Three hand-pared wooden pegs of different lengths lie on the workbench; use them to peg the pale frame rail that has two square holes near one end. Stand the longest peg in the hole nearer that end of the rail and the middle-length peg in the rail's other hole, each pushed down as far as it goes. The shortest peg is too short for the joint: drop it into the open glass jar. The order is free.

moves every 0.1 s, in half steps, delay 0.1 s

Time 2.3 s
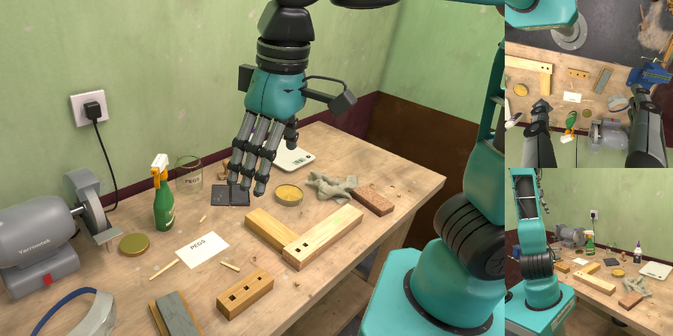C533 R507558345499600500447499415106t500436622i519562623m500562623r481562623

hold
Ri500502499r500502499
Ri500509496r500509496
Ri500512494r500512494
Ri500519488r500519488
Ri500515490r500515490
Ri500511492r500511492
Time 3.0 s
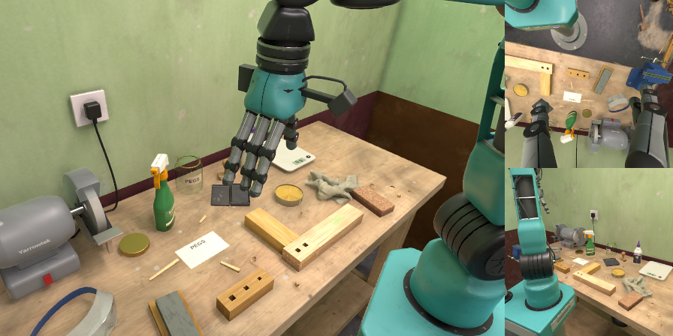C533 R507558345499600500447499415106t500436622i519577615m500562623r481577615

Ri500506495r500506495
hold
hold
R498502507t500504500m500496500
R495506516t500507500m500493500
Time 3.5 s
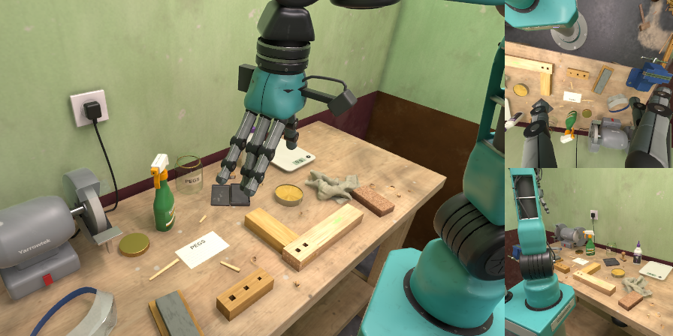C533 R507558345499600500447499415106t500436622i519585610m500562623r481585610

R492522526502500503500t500510500m500490500
R491544532502498506500t500511499m500490499
R490564537503498508500t500509499m500490499
R488578544504498509500t500508499m500490498
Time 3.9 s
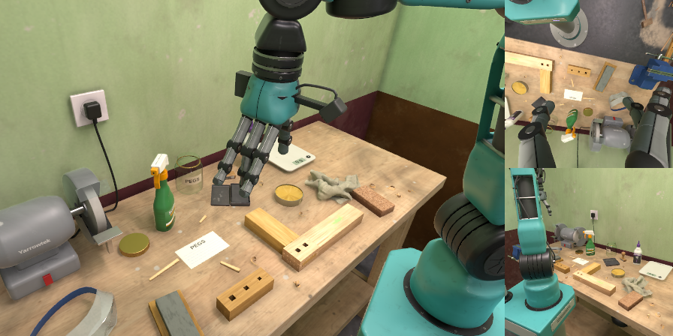C533 R505565351496600501448499415088t500447622i519585610m500550623r481585610

R488586544506498511500t500506500m500489495
R488588544507498512500t500506500m500489491
R488590544507498512500t500506497m500489488
R488590541506498511500t500508494m500490491
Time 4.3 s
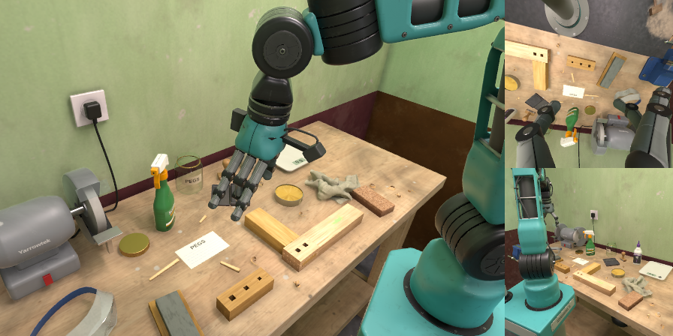C533 R502584360488599505449498414066t500454622i519585610m500535617r481585610

R489592543506498511500t500509491m500490495
R488590541506498511500t500509489m500490498
R488592541504498512500t500510490m500490499
R489592538504498512500t500508494m500494500
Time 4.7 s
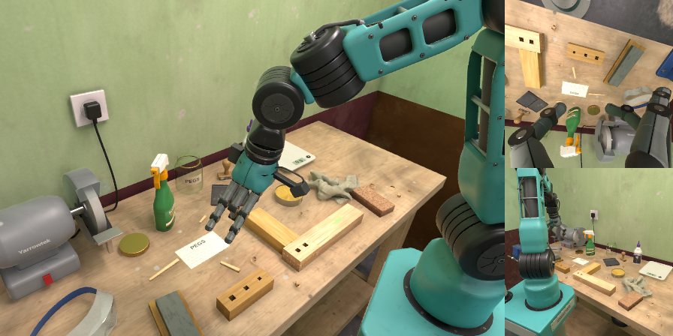C533 R499604370481598508450498413043t500466612i519585610m500523610r481585610

R489592538504498509500t500507497m500495500
R489592538504498509500t500506500m500496500
R490592537504500509500t500506501
R491590534504498509500t500507501
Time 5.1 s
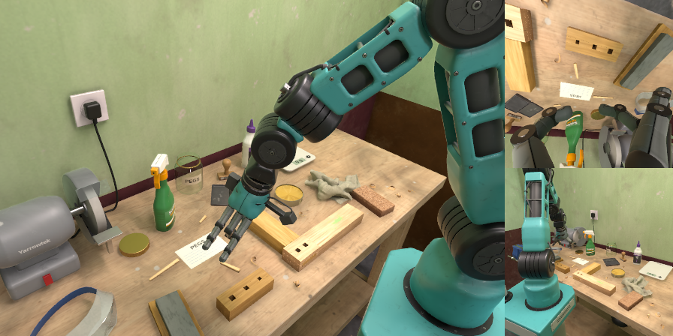C533 R496624378473596511452496412029t500474607i519585610m500517609r481585610

R491582532503498508500
R493574528504500505500t500505500
R494566522502500503500t500504499
R495556516t500501499m500497499
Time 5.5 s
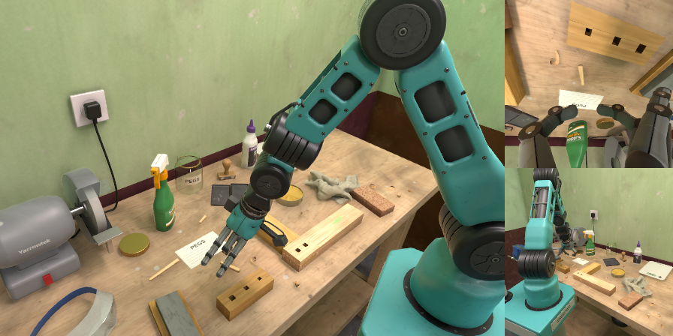C533 R494641384469594513452497412022t500480608i519585610m500516609r481585610

R497546512t500503497i500499500m500492496r500499500
R498536507t500502500i500502498m500501500r500502498
R498522504m500503501
Ri500502498m500504502r500502498
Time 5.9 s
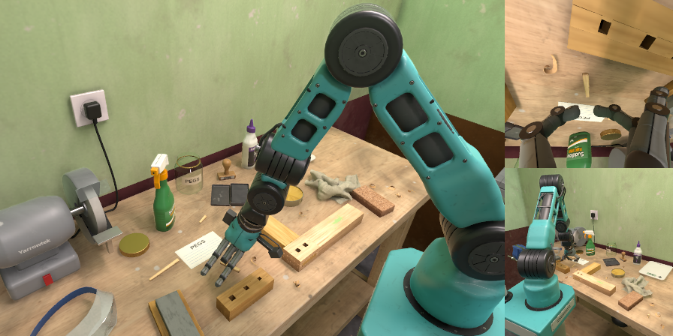C533 R494651387469594513453496412016t500482607i519583611m500513608r481583611

R500502500i500502498r500502498
Ri500503497r500503497
Ri500503497r500503497
R500506500
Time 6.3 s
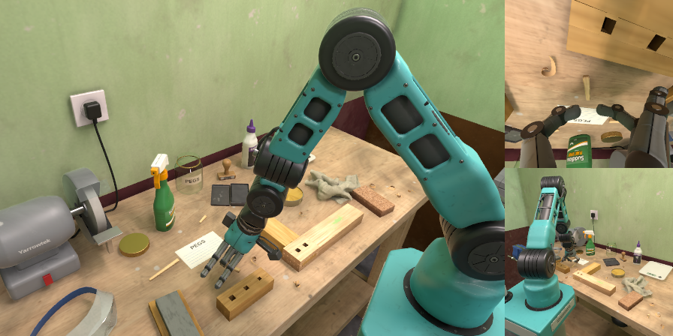C533 R494651387469594513453496412018t500483608i519583612m500516609r481583612

R500518500
R498524501
R498524501
R498524501
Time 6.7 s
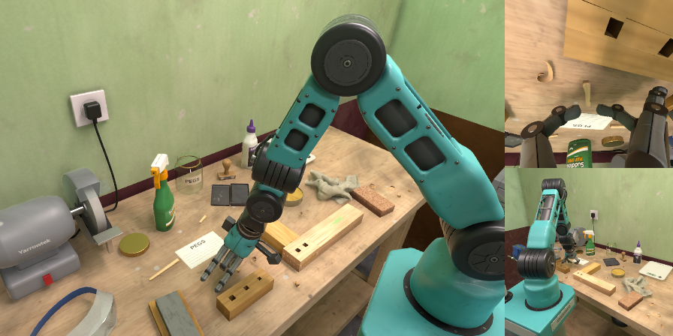C533 R493656387469594513453496412018t500483608i519582612m500516609r481582612

R498522501
R500518500
R500514500
R500510500
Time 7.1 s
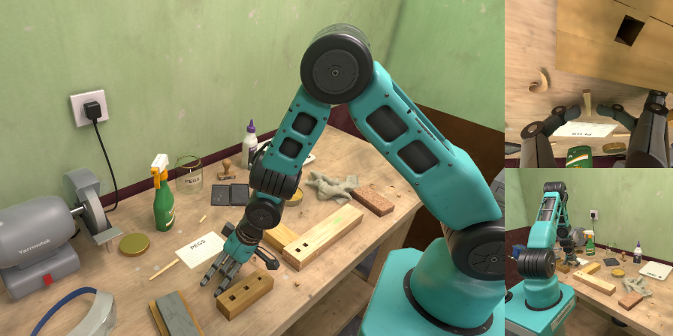C533 R493659387468594513453496412018t500483608i519584610m500516609r481582612

Ri500502498
Ri500502498
R500504500503500500500
Ri500503497
hold
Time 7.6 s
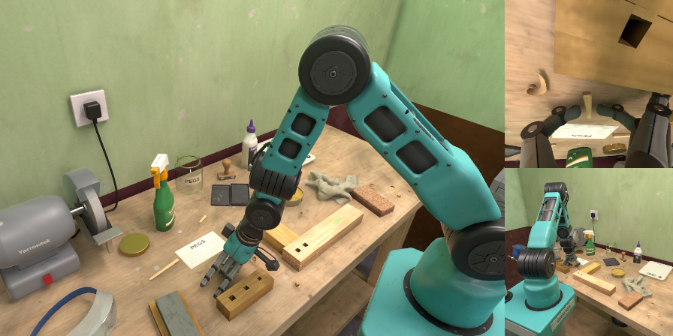C533 R493660387468594513453496412018t500483608i519586609m500516609r481582612

Ri500501498
Rt500503500i500500499m500496500
Rt500505500m500495500
Rm500495500
Rm500495500
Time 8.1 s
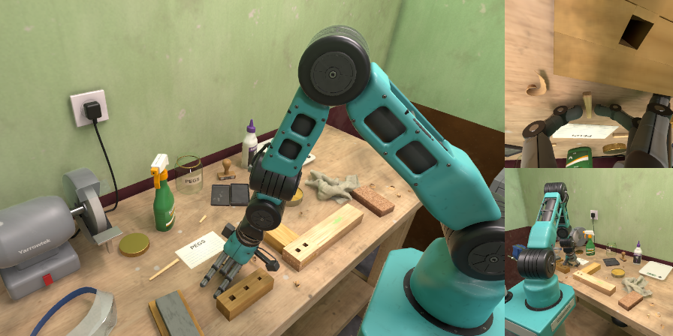C533 R493660387468594513453496412011t500486607i519586609m500512609r481582612

Rt500503500m500495500
Rt500503500m500495500
Rm500495500
Rt500500499i500500501m500498498
Rt500501498i500498502m500495496r500501499
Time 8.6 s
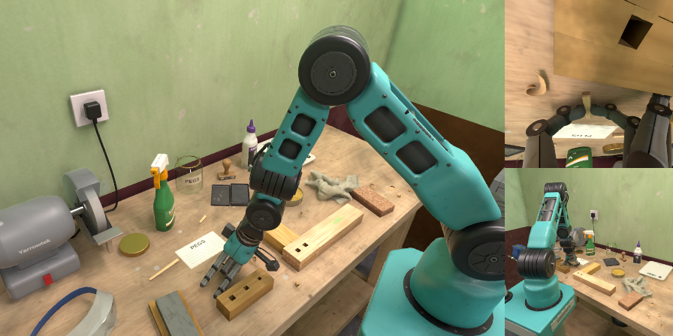C533 R493660387468594513453496412005t500488608i519586609m500508610r481582612

Ri500495504r500499501
Rt500503499m500495497r500497502
Rm500495498r500497502
R500502500r500497502
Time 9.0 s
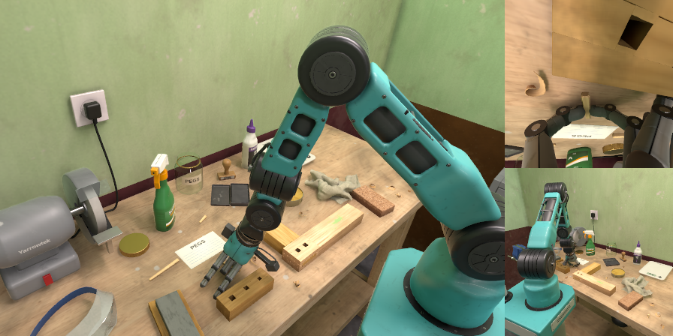C533 R493660387468594512453495412004t500488607i519586609m500507608r481579615

Rr500495503
hold
R503492500r500495503
R504478502r500495503
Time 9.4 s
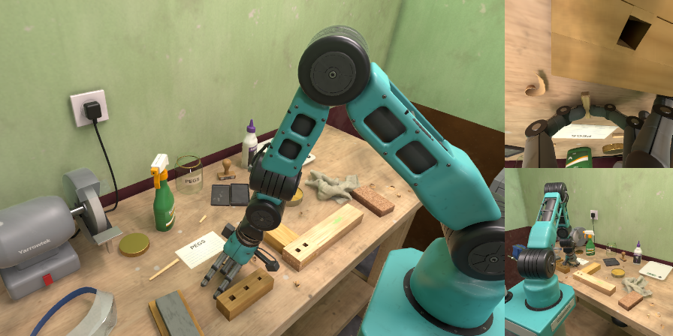C533 R493659387468594513453496412003t500488607i519584610m500506609r481574617

R512462503t500503499i500495504
R525448507i500495504m500497499r500498501
R538442511500498497500t500502499i500495504m500498499r500501499
R548444514501494492500i500496503r500503498
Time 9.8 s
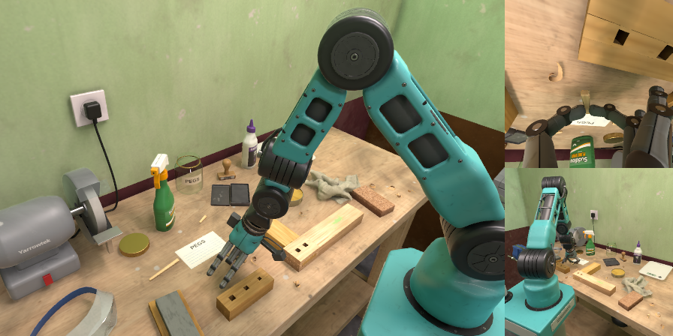C533 R498649389469594513453497412003t500489607i519578615m500506609r481571619

R551456515503488483500i500499501r500504498
R548468514504482472500r500504498
R545474514505474464500i500501499
R541478512506470458500i500503498
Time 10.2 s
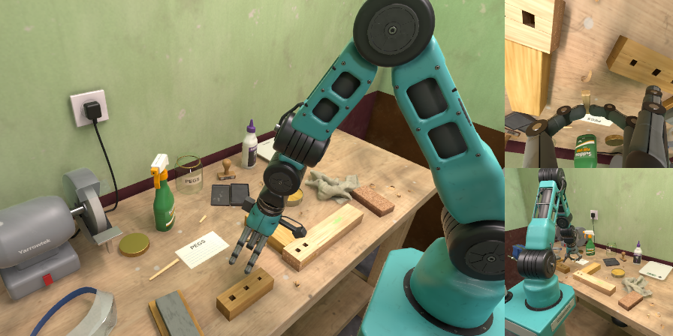C533 R509641392485598513466507406003t500489607i519578616m500506609r481576617

R541482512506468454500
R540484513506466451500
R538488511507466452500
R537490510507466452500t500503498m500496498
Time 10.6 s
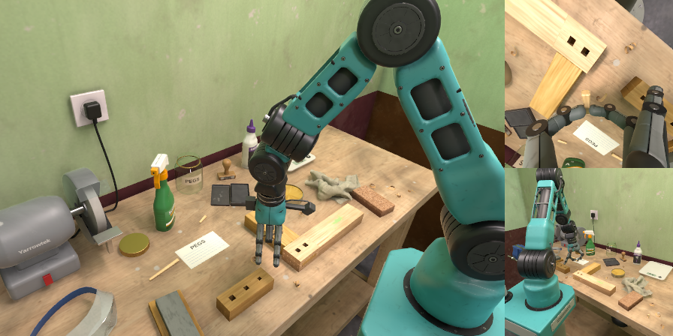C533 R519638395515597518495519402003t500489607i519580614m500506609r481576617

R536494508506464451500i500499500r500499500
R535496507506464451500i500498501m500495498r500498501
R535498507507466452500t500504498i500498501r500497502
R536500508509466451500r500496502
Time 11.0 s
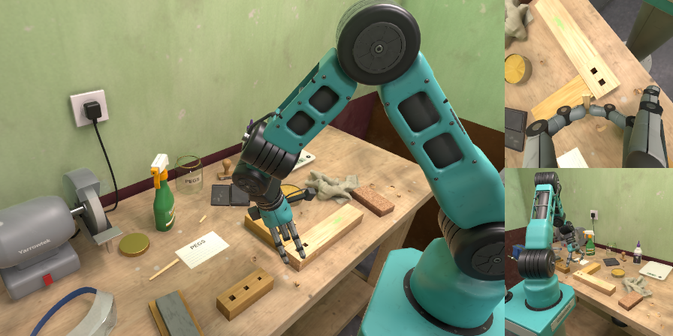C533 R527636397543585531529519406003t500489607i519575617m500506610r481574617

R534502509508466454500t500503498r500496502
R533504508507466455500t500503499m500496498r500499501
R532506506506470458500t500502499i500505497r500502499
R529508506507474462500i500506496r500503498
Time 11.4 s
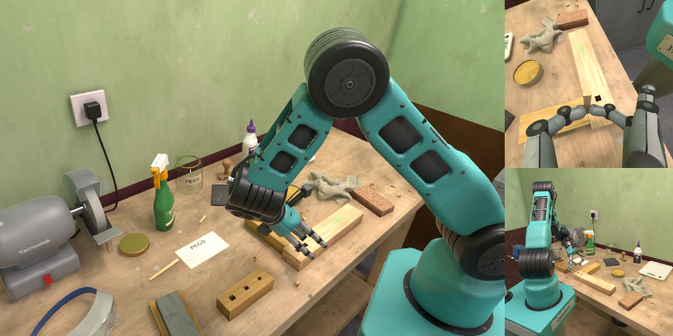C533 R535637399559566547556510418003t500489608i519574618m500507610r481572619

R528510504505478469500r500503498
R525514504504482475500
R520520503503488483500
R514524502
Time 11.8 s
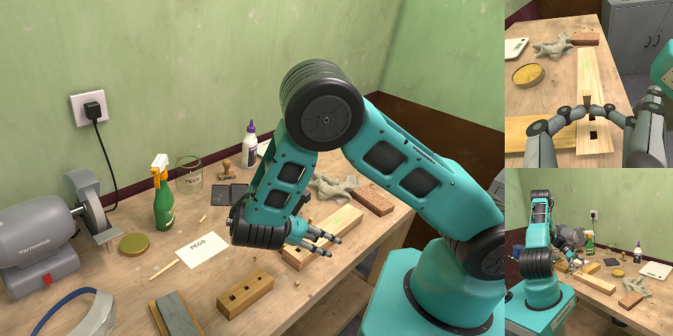C533 R540640400563552557567500426003t500489608i519579614m500507610r481575617

R508520501
hold
hold
R499502498500498500500
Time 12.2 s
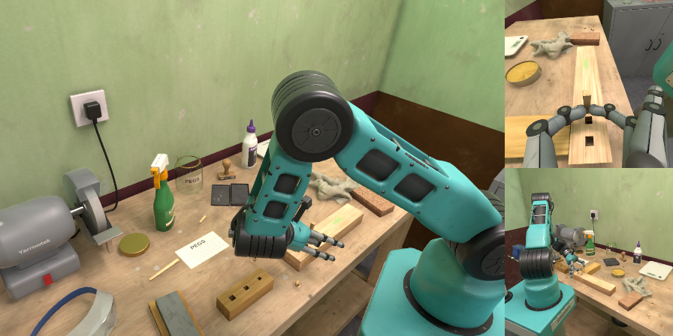C533 R541642400563552558568500426003t500489608i519579614m500507610r481575617

R492508493503496490500i500501499r500501499
R486514488504496482500
R488512491502496486500
R496510498
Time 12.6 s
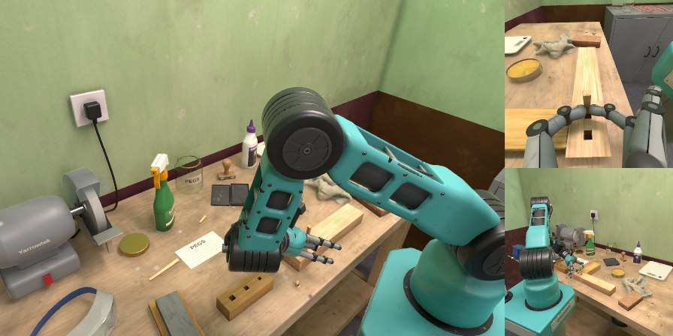C533 R539644399565545560570495428003t500489608i519578615m500507610r481575616

R500510500
R500510500
R500508500
R500508500
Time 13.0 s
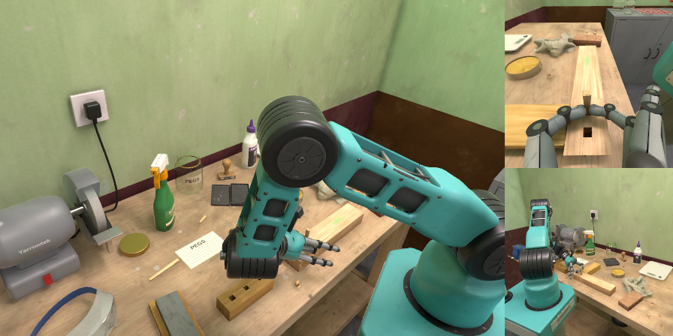C533 R539646399565545561570495428003t500489608i519578616m500507610r481576616

hold
hold
hold
R500502500t500501499i500502499m500498499
Rt500500499i500501500m500499500
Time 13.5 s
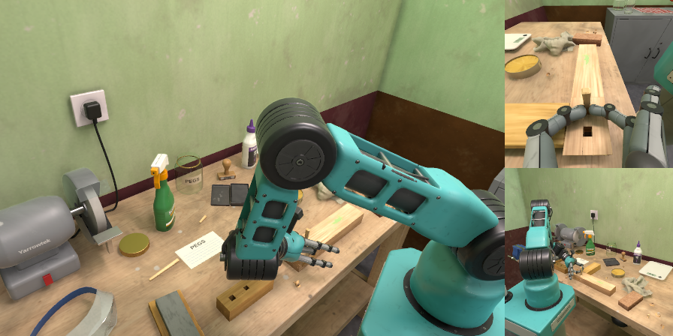C533 R539647399565545561570495428003t500489608i519578616m500506610r481576616

R500502500t500499500m500501500
R501500502
R501484502500502503500t500498500m500502500
R500466500496502508500t500496501i500504497m500506500r500504498
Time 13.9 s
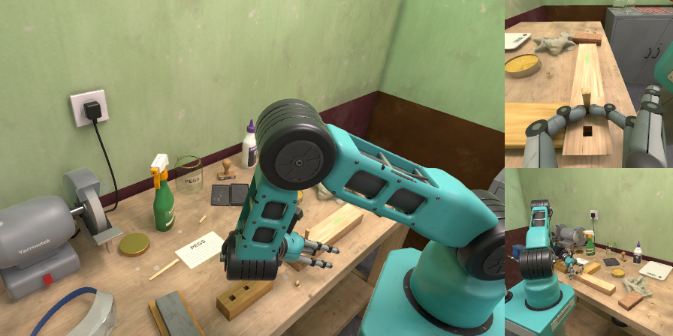C533 R539647399565545561570495428004t500488607i519577616m500507610r481576616

R500464500487506517500t500493500i500505496m500509499r500506496
R501470502480510527500t500495500i500507494r500507495
R501476504476512538500t500497500i500506495r500506495
R502480503472512543500i500506495m500502500
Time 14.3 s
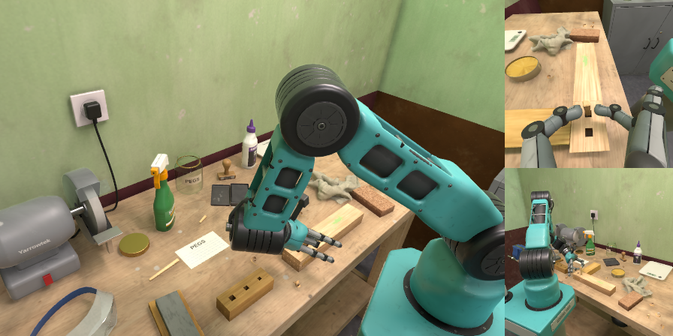C533 R539640399560561552566498425017t500483607i519580614m500515609r481582612

R502482503468514548500i500506495r500503497
R501486502469514545500i500503497
R501492502481510529500
R500496500i500501499
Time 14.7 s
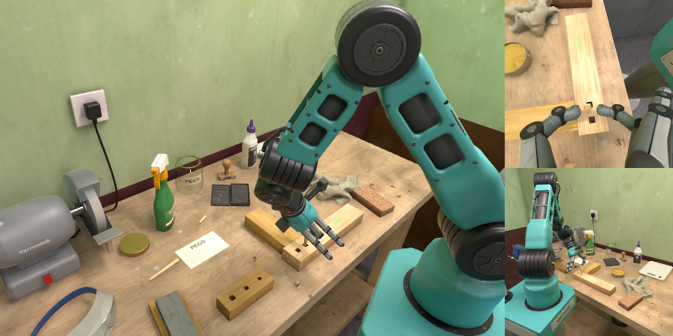C533 R539637399539587530558502419019t500482607i519585609m500516609r481585609

hold
hold
R501498502487506520500t500502500m500499500
R502494503474512539500t500505500m500495500
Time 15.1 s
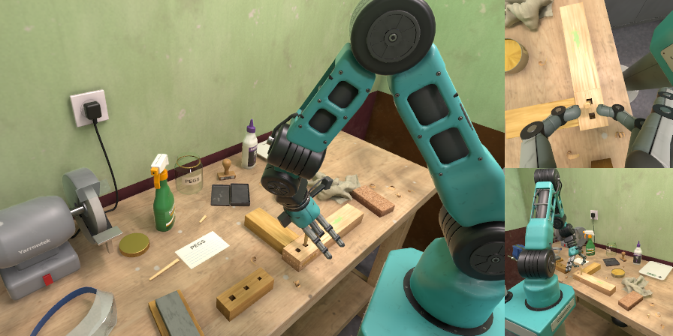C533 R539637399537589528558502418019t500482608i519586608m500516609r481586608

R504492505470512544500
R502494503474510539500t500504500m500495500
R502498503478510531500t500503500m500495500
R501500502482508526500t500503500m500495500
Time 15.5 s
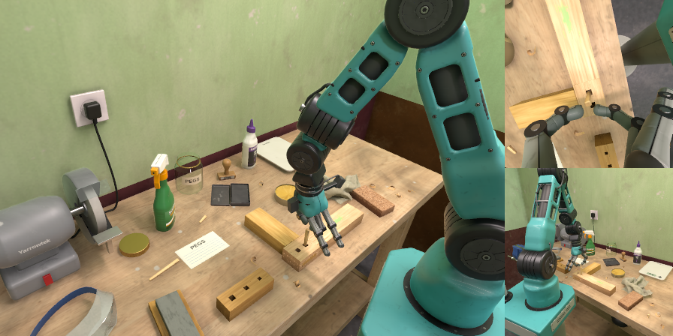C533 R539636399509599507549501413009t500487608i519586608m500511609r481586608

R500500500489504516500t500503500m500495500
Rt500504500m500495500
Rt500504500m500495500
Rt500504500m500497500
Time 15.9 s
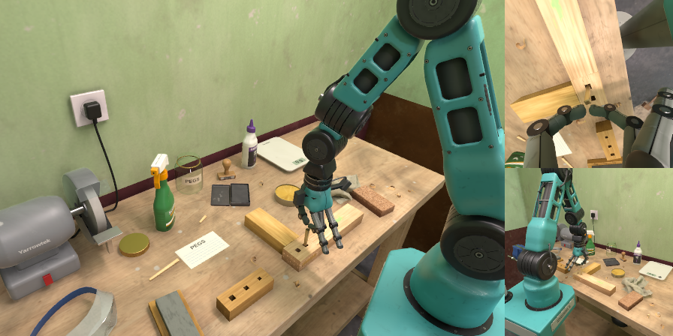C533 R539636399500600500547500412000t500490608i519586608m500505609r481586608

Rt500505500
R498506501t500500499
R496512501t500502498i500497503m500495497r500498502
R497514500i500495504m500495497r500497503
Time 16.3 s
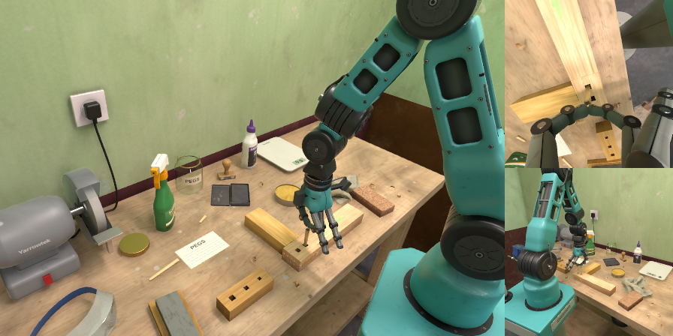C533 R539637399500600500547500412000t500492608i519586608m500504610r481586608

R500514500r500496503
R504516499i500496503m500496498r500495504
R506516498t500505497i500496503m500492495r500495504
R505520496t500511492i500495503m500482486r500496503
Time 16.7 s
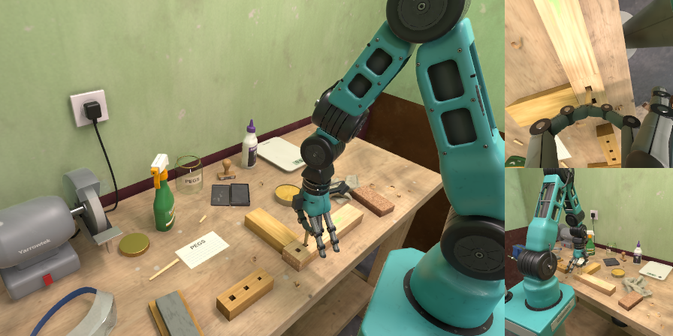C533 R539639399500600500547500412000t500493607i519581613m500503608r481581612

R505522496t500517487i500494504m500475476r500494504
R503526498i500494504m500474476r500494504
R502530499t500517488i500494503m500474477r500494504
R500534500i500494503r500494503
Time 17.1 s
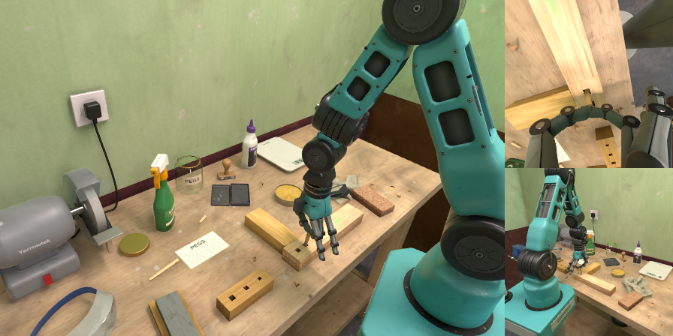C533 R539641399500600501547500412000t500494605i519575617m500503606r481575617

R501538502i500494503r500494503
R502538499r500494503
R503536498i500497502r500495502
R503536498i500497502
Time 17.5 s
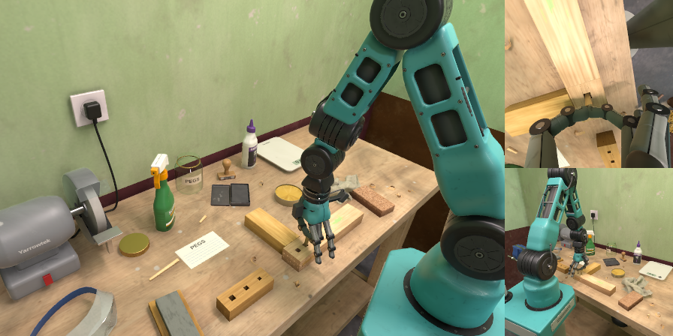C533 R539645399500600501547500412000t500494605i519568620m500503606r481568620

R502534499r500498501
R502528499i500498501
Rm500473478
Rt500516490m500473479
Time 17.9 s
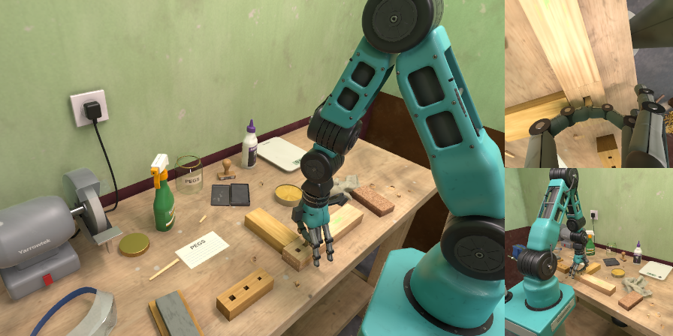C533 R539647399500600501547501412000t500494604i519566622m500503605r481565622

hold
R503524498m500474479
R502508499t500511494i500505497m500481487r500505498
R499486498t500499501i500512494m500498499r500512494
R493458498t500490503i500516491m500512503r500515491
R485434496498500501500t500490502i500513491m500513502r500512492
R466424495498498504500m500511502r500509493
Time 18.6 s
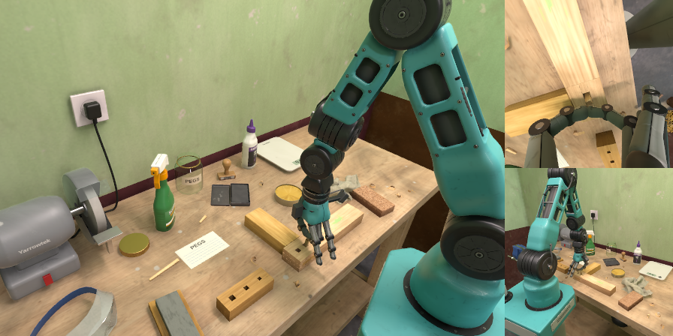C533 R539641398500600500547500412003t500489606i519579615m500507608r481577615

R448422494496496505500t500495501r500507494
R428434491492494509500
R417454489488490511500i500504497
R409476488487488512500
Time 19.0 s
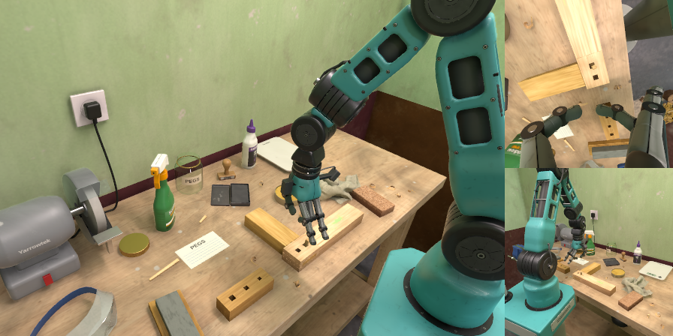C533 R526626397495600496550499414017t500483607i519580614m500515609r481585609

R402494488483486515500
R402510488482486516500i500503497
R402518488483486517500i500503497
R403526487485486516500i500503497
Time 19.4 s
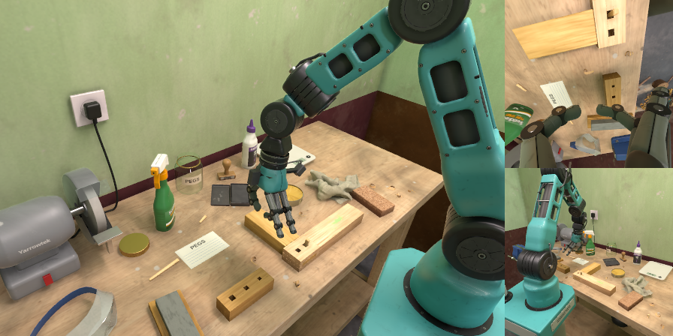C533 R505625393486598483559494420018t500483608i519583611m500516609r481586608

R406534487485486516500
R409540488485488516500
R409544488486488515500
R414546489488488514500
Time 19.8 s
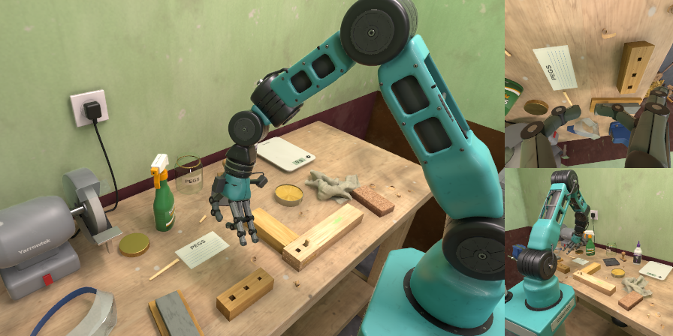C533 R484632390478593470568493427018t500483608i519583611m500516609r481586608

R420550489488490514500
R431550491490492513500
R440548492492494509500
R451544494495496506500
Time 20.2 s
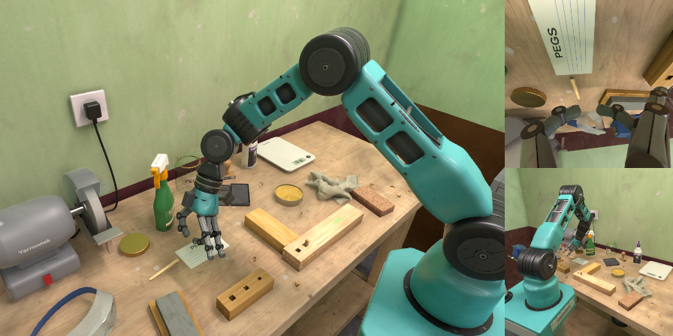C533 R467643388472588461574493433018t500483608i519583611m500516609r481586608

R461542494
R475536496
R486530498
R494516499
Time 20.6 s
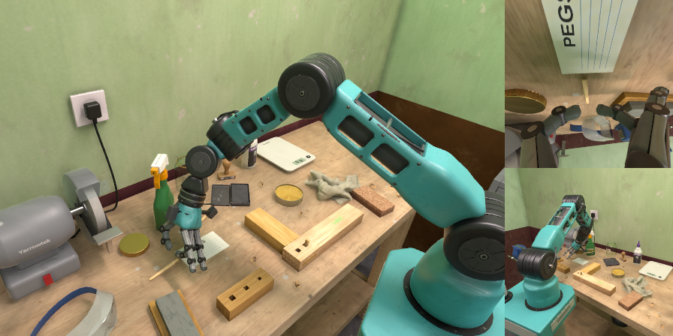C533 R460651387471587459575494434018t500483608i519583611m500516609r481586608

hold
hold
R499512498
R498524497
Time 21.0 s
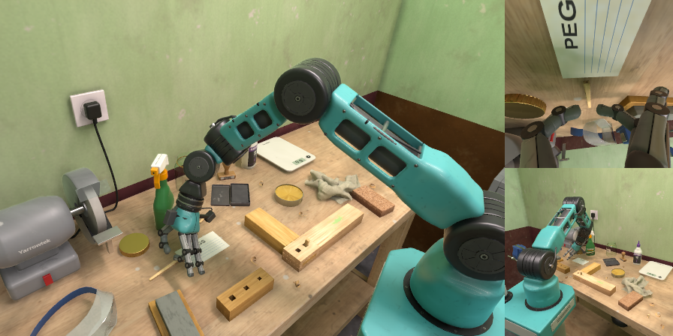C533 R459653387471587459575494434018t500483608i519583611m500516609r481586608

R499528496
R500524497
R500520500
R500516500
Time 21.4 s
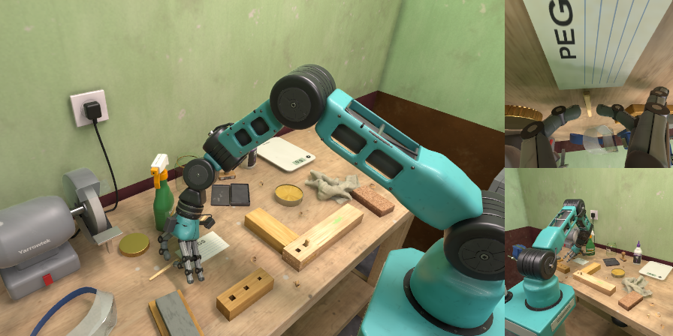C533 R459658386471587459575494434018t500483608i519583611m500516609r481586608

R500510500i500505496
hold
Ri500502498
hold
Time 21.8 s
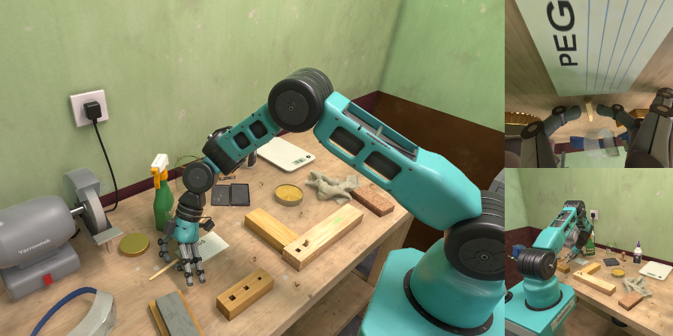C533 R459659386471587459575494434018t500483607i519588607m500516609r481586608

Rt500501501i500499501m500498500
Rt500504501m500495500
hold
Rt500504500m500495500
Rt500503500m500495500
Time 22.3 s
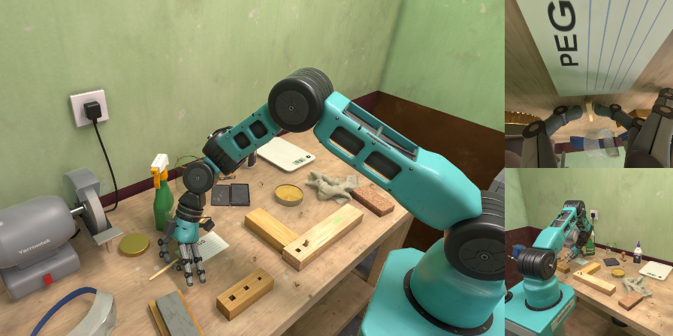C533 R459659386471587459575494434011t500486607i519588607m500512609r481586608

Rt500503500m500495500
Rt500503501m500495500
Rt500499500m500499499
Rt500501499i500497503m500496497r500498502
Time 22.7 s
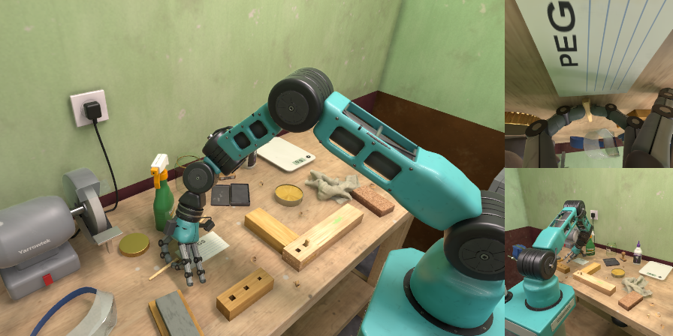C533 R459659386471587459575494434005t500488607i519587607m500508610r481586608

Ri500495505m500495496r500496504
Rt500503499m500494497r500495504
Ri500494505m500495498r500495504
Ri500494505r500495504
Rr500495504
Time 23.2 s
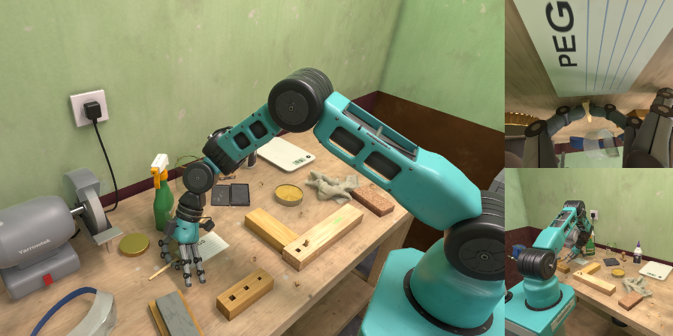C533 R459659386471587459575493434004t500488607i519586609m500507609r481581613

Rr500494504
R502502499
R507490500
R514476502r500496502
